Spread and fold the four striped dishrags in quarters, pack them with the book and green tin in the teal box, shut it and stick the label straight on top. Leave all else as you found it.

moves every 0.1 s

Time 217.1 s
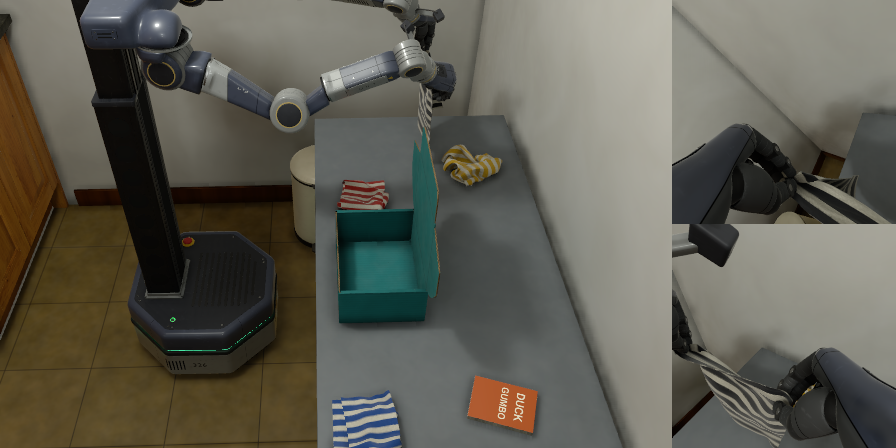C544 R562745635487583554597500523000t516544622i521556625m504554624r487552622l472554609e471732589 L560745685504600507444508417000t516458624i522445626m504447625r488452622l472450610e474701699

R500501499502501500500 L499500501500496499500
L498499502500498499500
R499500499501500500500 L498500502
hold
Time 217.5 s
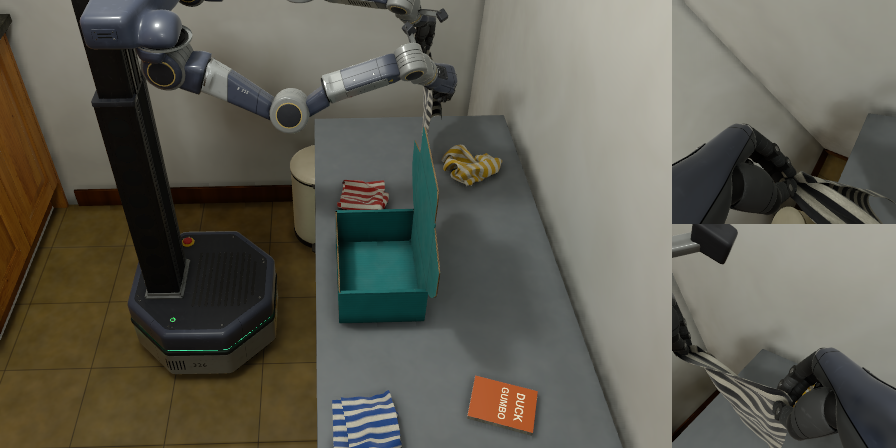C544 R562746635487582555597500523000t516544622i521556625m504554624r487552622l472554609e471732589 L561745685505600507448508415000t516458624i522445626m504447625r488452622l472450610e474701695

hold
hold
hold
hold
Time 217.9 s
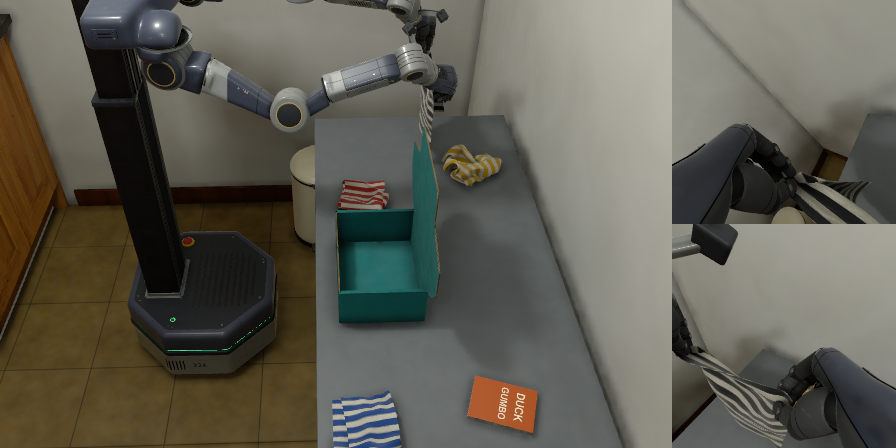C544 R562746635487582555597500523000t516544622i521556625m504554624r487552622l472554609e471732589 L561745685505600507448508415000t516458624i522445626m504447625r488452622l472450610e474701695

hold
hold
hold
hold
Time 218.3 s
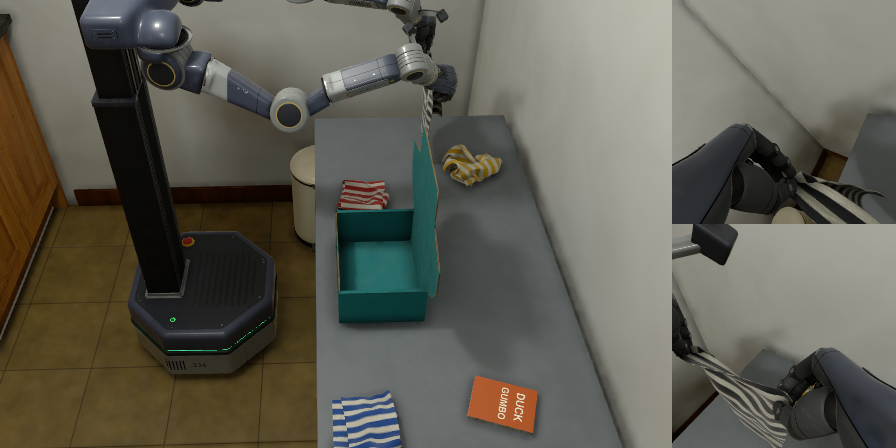C544 R562745635487582555597500523000t516544622i521556625m504554624r487552622l472554609e471732589 L561745685505600507448508415000t516458624i522445626m504447625r488452622l472450610e474701695

hold
hold
hold
hold
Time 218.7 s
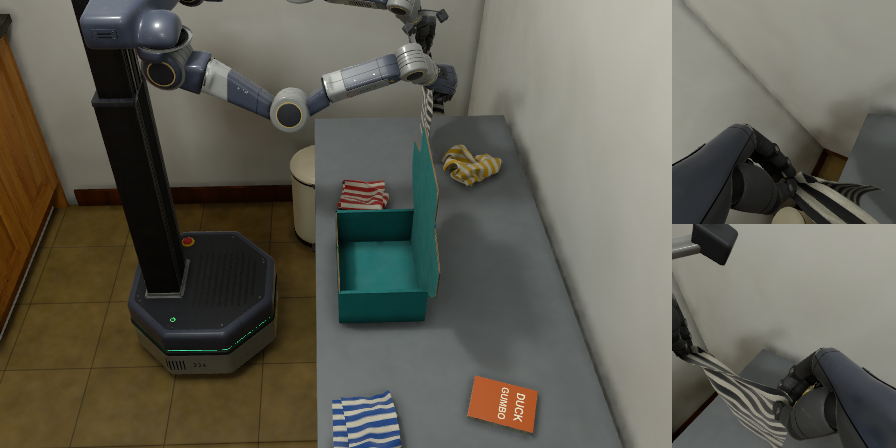C544 R562745635487582555597500523000t516544622i521556625m504554624r487552622l472554609e471732589 L561745685505600507448508415000t516458624i522445626m504447625r488452622l472450610e474701695

hold
hold
hold
hold
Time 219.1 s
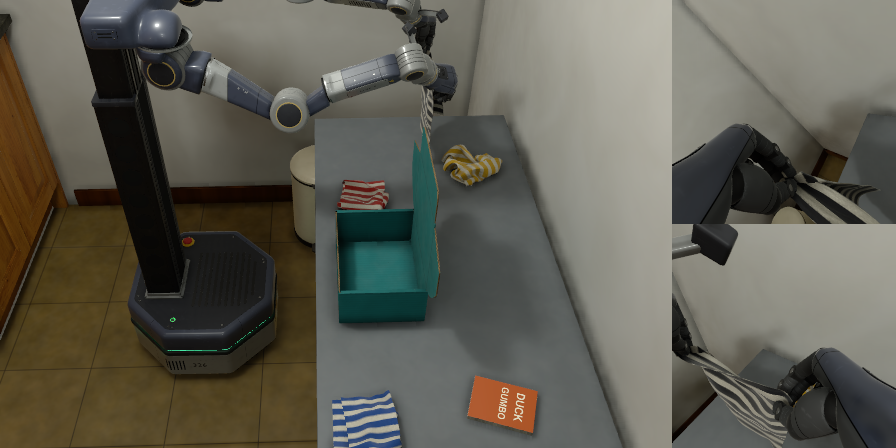C544 R562745635487582555597500523000t516544622i521556625m504554624r487552622l472554609e471732589 L561745685505600507448508415000t516458624i522445626m504447625r488452622l472450610e474701695

hold
hold
hold
hold
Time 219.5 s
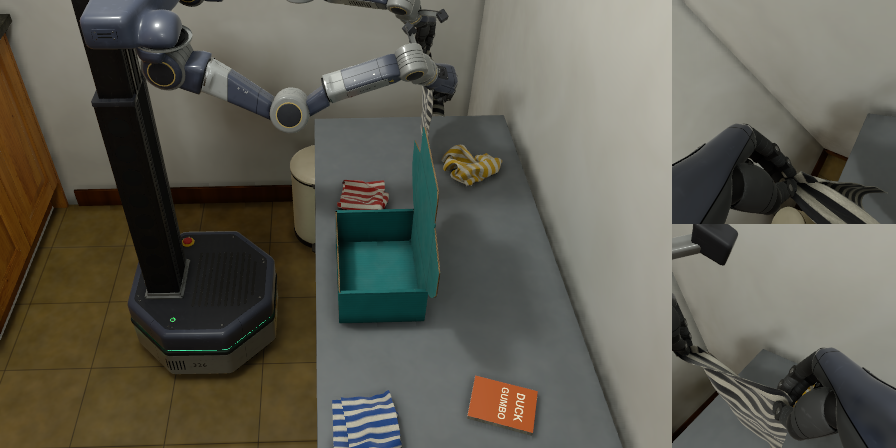C544 R562745635487582555597500523000t516544622i521556625m504554624r487552622l472554609e471732589 L561745685505600507448508415000t516458624i522445626m504447625r488452622l472450610e474701695

hold
hold
hold
hold
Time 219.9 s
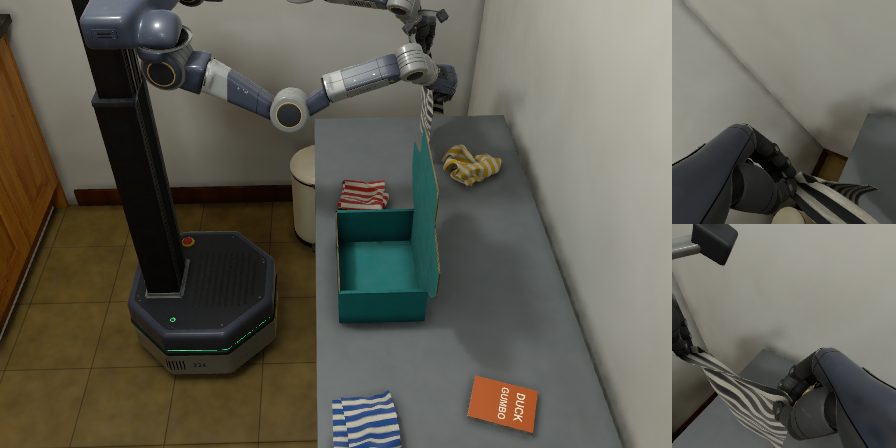C544 R562745635487582555597500523000t516544622i521556625m504554624r487552622l472554609e471732589 L561745685505600507448508415000t516458624i522445626m504447625r488452622l472450610e474701695

hold
hold
hold
hold
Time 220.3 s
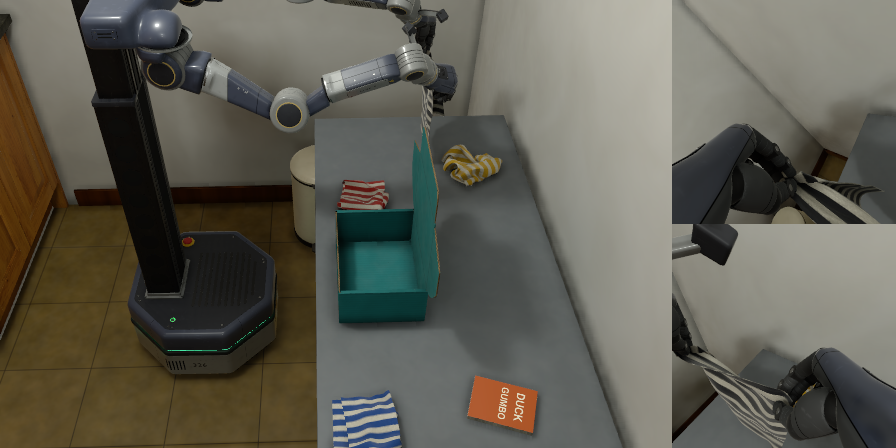C544 R562745635487582555597500523000t516544622i521556625m504554624r487552622l472554609e471732589 L561745685505600507448508415000t516458624i522445626m504447625r488452622l472450610e474701695

hold
hold
hold
hold
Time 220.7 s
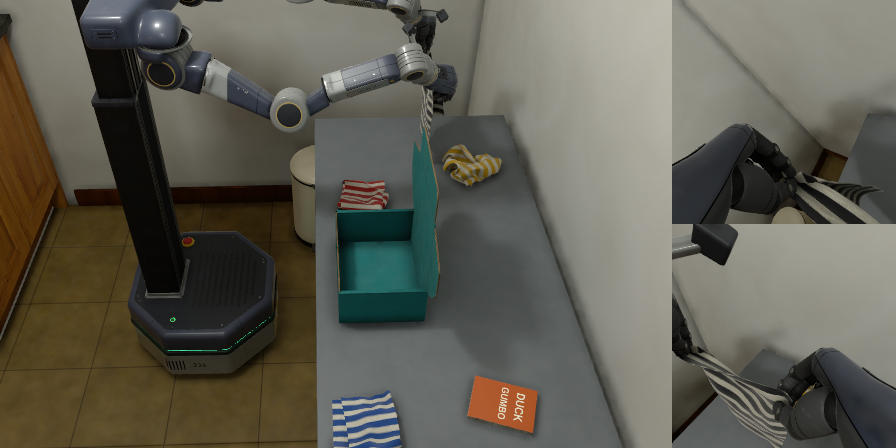C544 R562745635487582555597500523000t516544622i521556625m504554624r487552622l472554609e471732589 L561745685505600507448508415000t516458624i522445626m504447625r488452622l472450610e474701695

hold
hold
R497502499 L496501502
R496504500 L495504502
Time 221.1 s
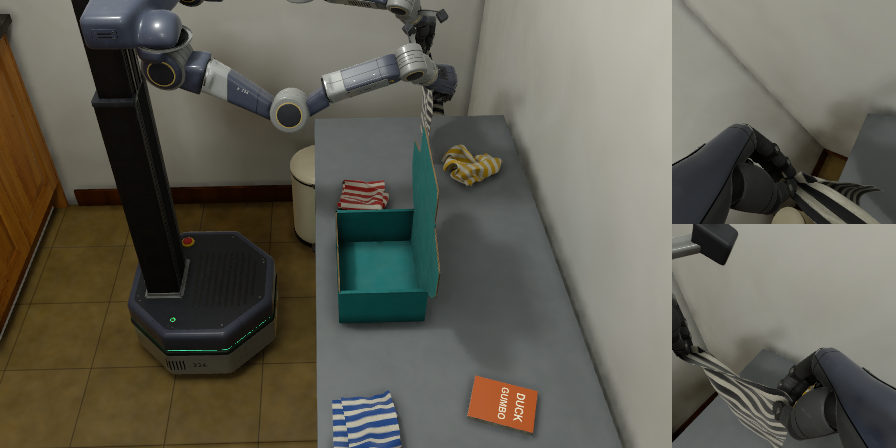C544 R562746635487582555597500523000t516544622i521556625m504554624r487552622l472554609e471732589 L561746685505600507448508415000t516458624i522445626m504447625r488452622l472450610e474702696

R495506500 L494507502
R493508500 L493508502
R492511499 L491510502501501500500
R491512499 L489512502
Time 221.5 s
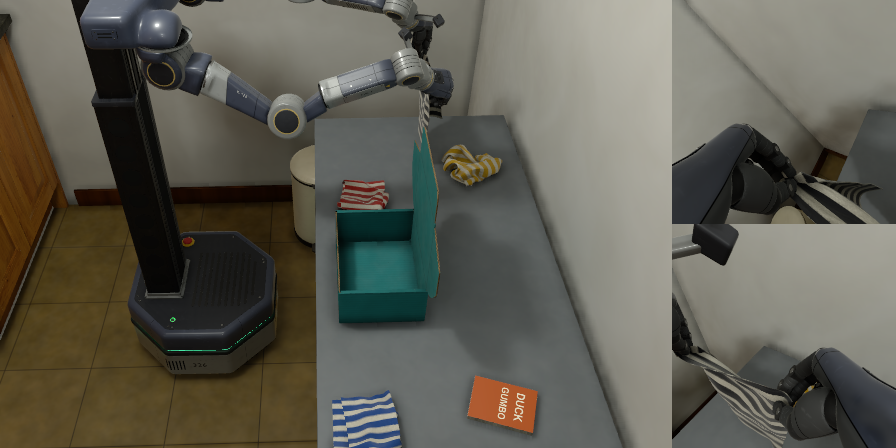C544 R560750635487582556597500523000t516544622i521556625m504554624r487552622l472554609e469737589 L559749685505600508448509415000t516458624i522445626m504447625r488452622l472450610e474704701

R489514500 L488514501e501506512
R488515500 L487515502e501506512
R485515499501501500500e490518494 L484516501e500507513
R483516499 L482516501
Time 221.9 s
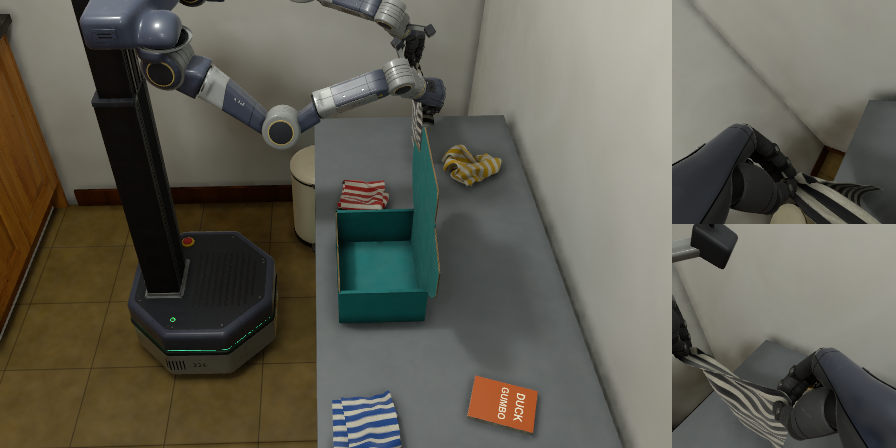C544 R555756636487582556597500523000t516544622i521556625m504554624r487552622l472554609e465744587 L554756685505600508447509415000t516458624i522445626m504447625r488452622l472450610e474707708

R481515498500500499500 L481514501
R480515499 L480514500
R479514499500500498500 L479515500
R478514499 L479514501
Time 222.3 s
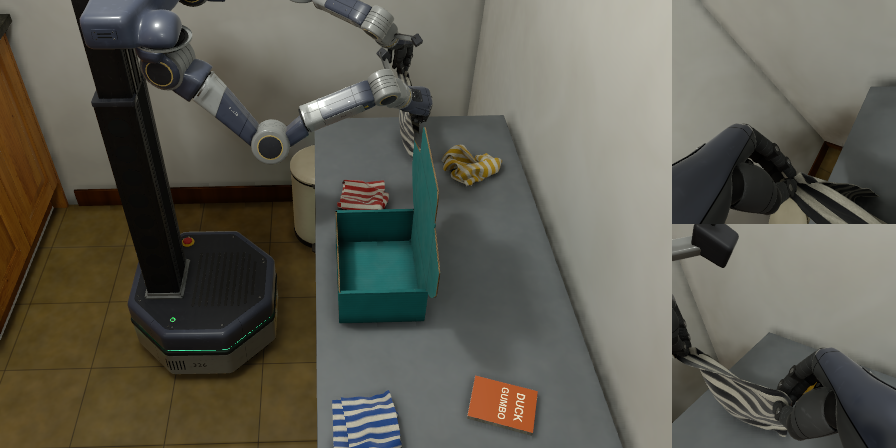C544 R547763636489582556597498523000t516544622i521556625m504554624r487552622l472554609e458754585 L546763685505600508447509415000t516458624i522445626m504447625r488452622l472450610e474711715

R478514498500500498500 L478514501500500501500
R479513498500500498500 L478514500
R479514499500500498500 L479514500
R479514499500500498500 L479514500e497507509
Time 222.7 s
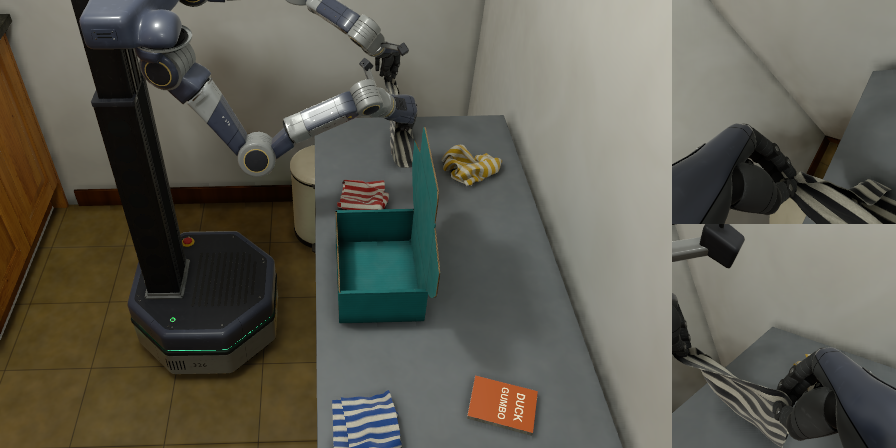C544 R538769635491583556597495523000t516544622i521556625m504554624r487552622l472554609e448762585 L537769685505600508447509415000t516458624i522445626m504447625r488452622l472450610e472715720

R479514499500500498500 L479515501e497507509
R480514499500500498500 L480515501e497509507
R480515498499500498500 L480514501e496510508
R480514498499500498500 L480514500e497510505
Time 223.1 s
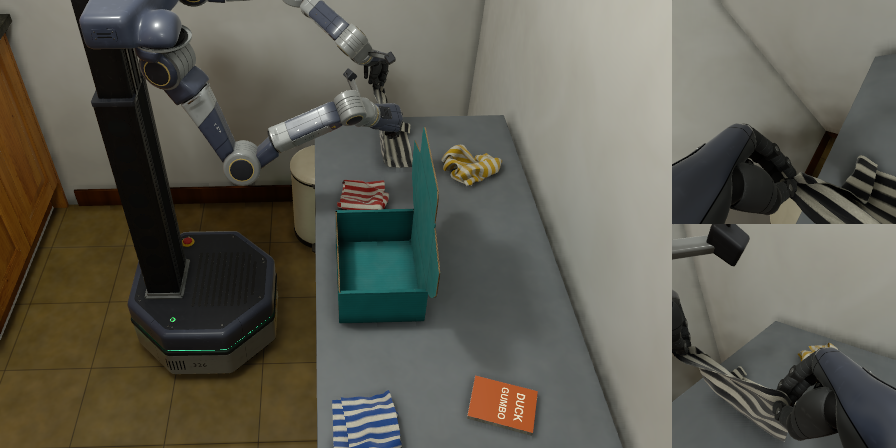C544 R530776635494583555597492523000t516544622i521556625m504554624r487552622l472554609e439769586 L529776685505600508447509416000t516459624i522445626m504447625r488452622l472450610e471718724

R480514499500500498500 L480515500e497509505
R481514499500501498500 L479515500
R481514499500501498500 L479515500
R480514499499500498500 L480515500
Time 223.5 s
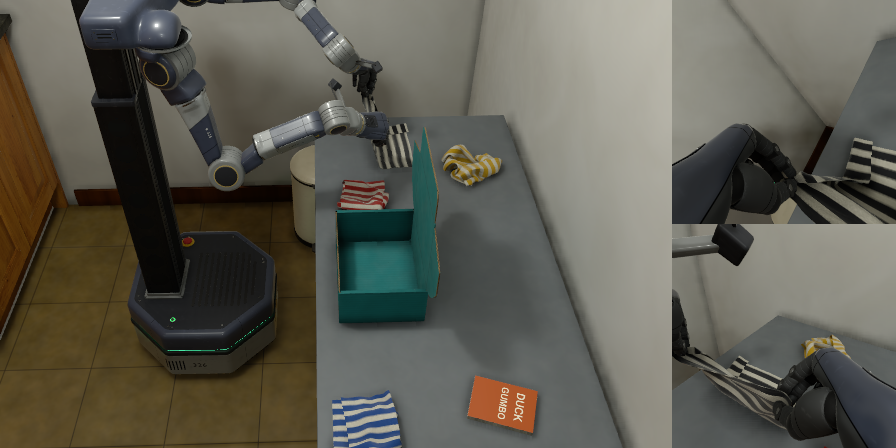C544 R522782635497584555597489522000t516544622i521556625m504554624r487552622l472554609e428775588 L521782685505600508447509415000t516458624i522445626m504447625r488452622l472450610e469723727

R480515499499500498500 L480515500
R480515499499500498500 L480515500
R480514499499500498500 L480515500
R481514499499500498500 L480515500e496508503
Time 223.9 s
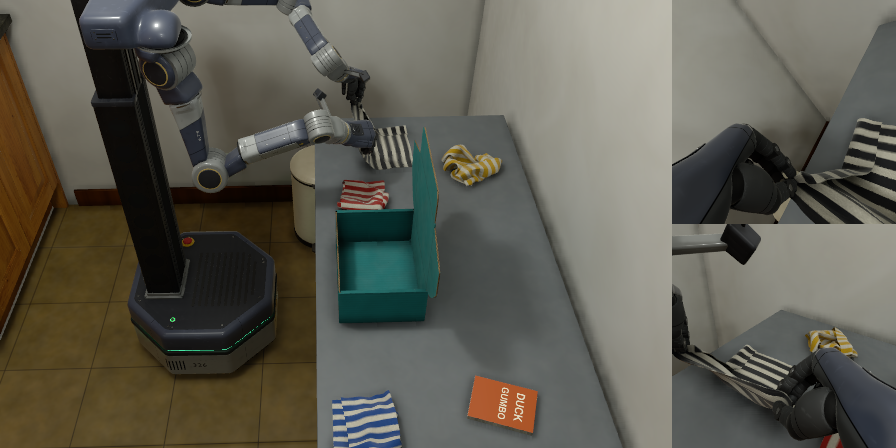C544 R513789635500585553597486522000t516544622i521556625m504554624r487552622l472554609e417779591 L512789685505600508447509415000t516458624i522445626m504447625r488452622l472450610e467728729

R481514499499500498500 L480515500e496507504
R481515499 L480515500
R481515499500500498500 L481515500
R482514499 L481515500
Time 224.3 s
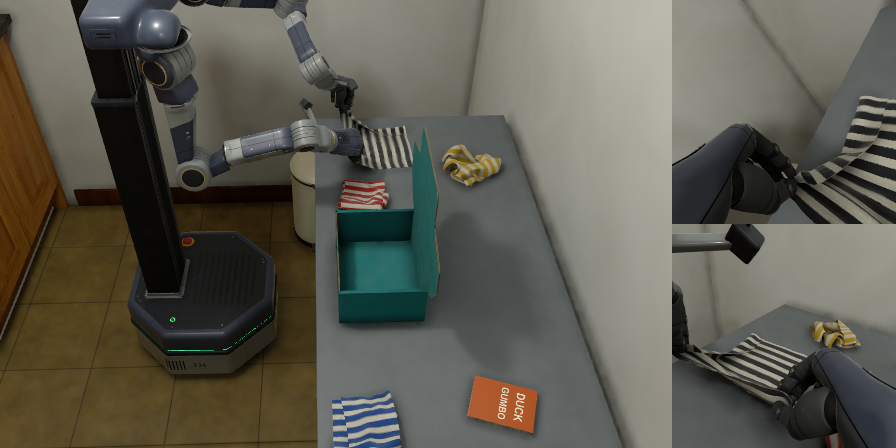C544 R506796635502585552596484522000t516544622i521556625m504554624r487552622l472554609e406781595 L504796684505600508447509416000t516458624i522445626m504447625r488452622l472450610e465732730

R482513499500500498500 L482513501
R484512499 L484512500
R486510499500500498500 L486511500
R488509498 L487509500e498504500
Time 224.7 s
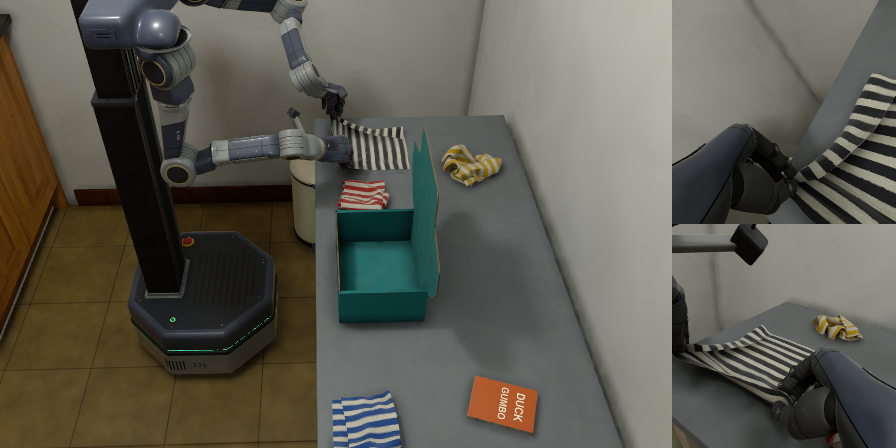C544 R499802635505585552596481522000t516544622i521556625m504554624r487552622l472554609e396781600 L498802684505600508447509415000t516458624i522445626m504447625r488452622l472450610e463736731

R489508499501500499500 L488508500
R491506499501500499500 L490507500
R493504499500500499500 L493505501
R495503499 L495503501
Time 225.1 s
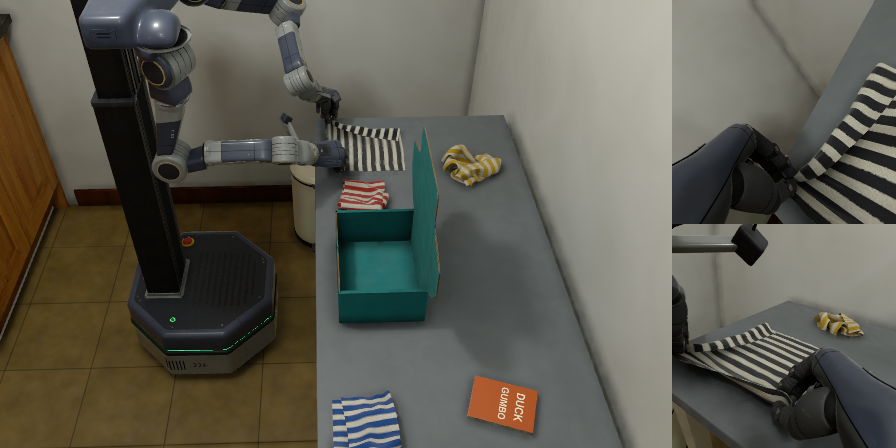C544 R495805635506585553595479522000t516544622i521556625m504554624r487552622l472554609e391780603 L494805684505600508447509415000t516458624i522445626m504447625r488452622l472450610e462738731

R497501499 L496501500
L498500500
hold
hold
L500499502t500489496i499509497m500502499r500499500l500499500
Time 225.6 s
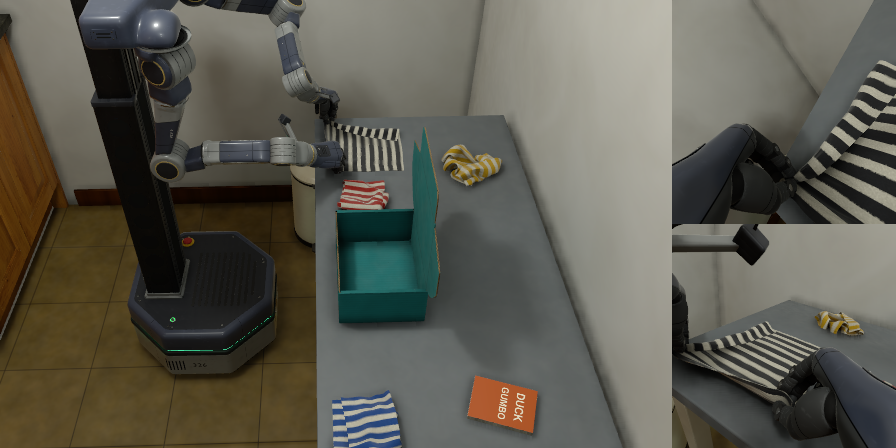C544 R494806635506585553595479522000t516544622i521556625m504554624r487552622l472554609e390780603 L493805684504600508447509415000t516458624i522445626m504447625r488452622l472450610e462738731

L500499504t500496498i499504498m500499499r500495500l499495500
L500499504t499507500i499495499m500492500r500489500l499488501
L500499504t499505500i500497499m500496500r500492500l500492500
L501498504t499513501i500488500m500488501r500486500l501486500
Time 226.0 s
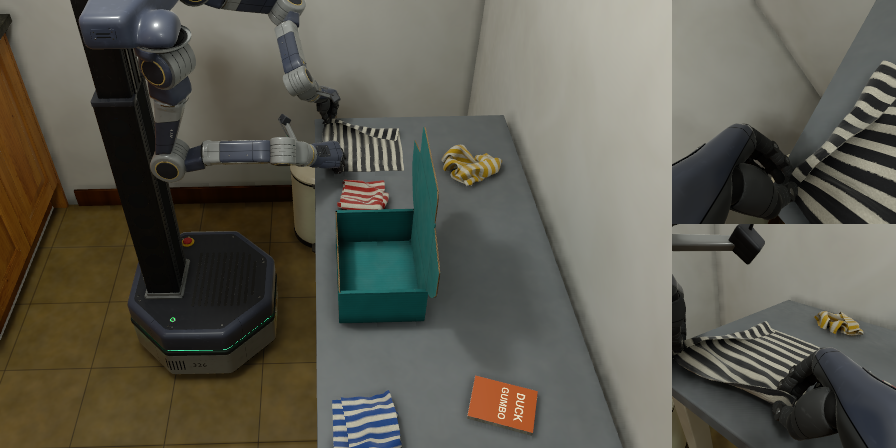C544 R494806634506585553595479522000t516544622i521556625m504554624r487552622l472554609e390780603 L493805686504600508447509415007t515463624i521442625m504441625r488443622l471441610e461738732

L501498503t499506501i500495501m500496501r500494500l501495499
L500499503t500512500i500489500m500489500r500488500l500489499
L500499503t500507500m500493500l500492499
Li500495500r500494500
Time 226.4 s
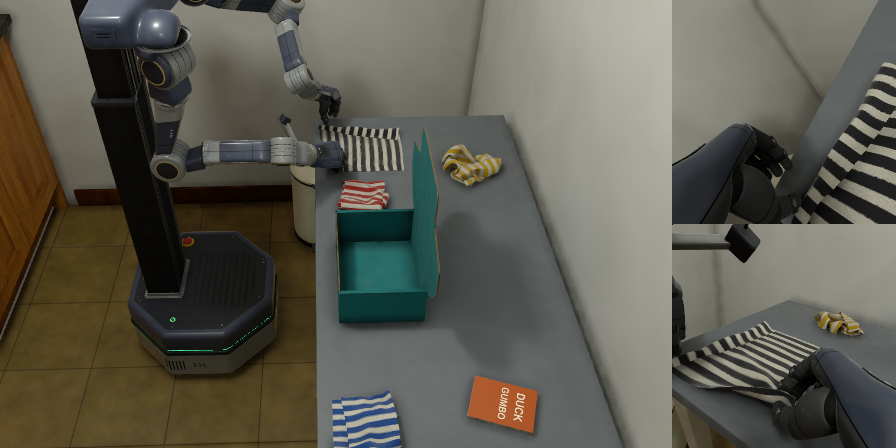C544 R494806634506585553595479522000t516544622i521556625m504554624r487552622l472554609e390780603 L494805687504600508447509415030t515475624i521431625m504431625r488430622l472429609e461738734

hold
Lt500501500
hold
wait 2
L499496501500501500500
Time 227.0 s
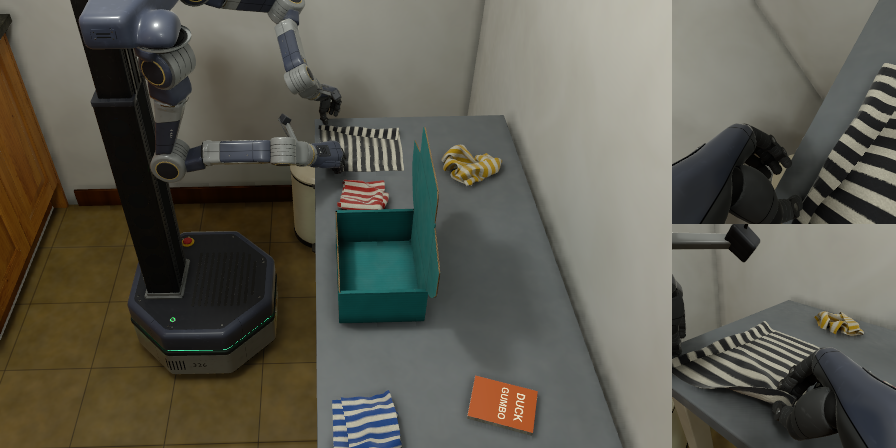C544 R494806634506585553595479522000t516544622i521556625m504554624r487552622l472554609e391780603 L494805688504600508447509416033t515477624i521429626m504429625r488429622l472427609e461738734

L498492501500502500500
L498488502500503500500
L499486503500505499500e502489507
L499485502500507500500e502487508
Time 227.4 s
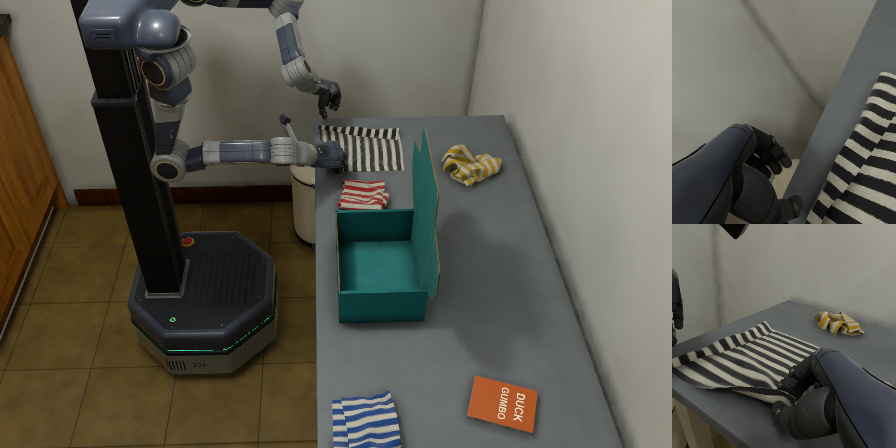C544 R494806634506585553595479522000t516544622i521556625m504554624r487552622l472554609e391780603 L494799689505600507442509419033t515477624i521429626m504429625r488429622l472427609e461735736

L499485502500508500500e500488509
L499487501500509500500e499489510
L500488500500511500500e499487511
L502489500499513500500e498486512
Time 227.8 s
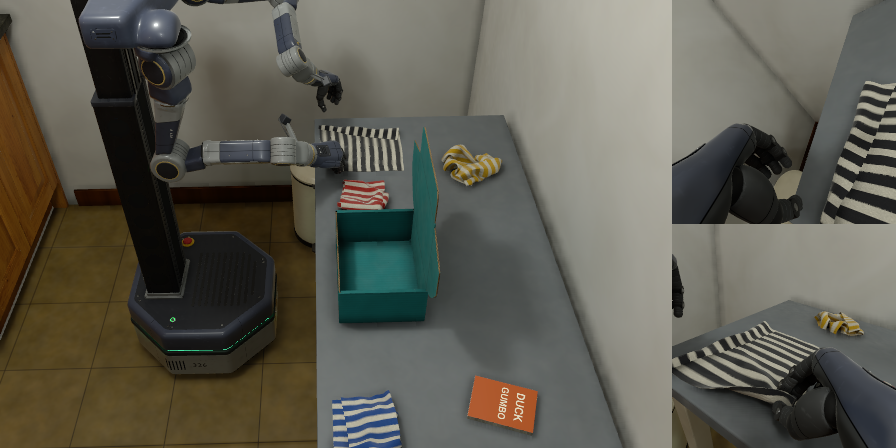C544 R494805634506585553595479522000t516544622i521556625m504554624r487552622l472554609e391780603 L494794689506600506430509429033t515477624i521429626m504429625r488429622l472427609e461729741

L504490500499514500500e497485513
L505491500500515500500
L506492500500515501500
L506493500499515501500
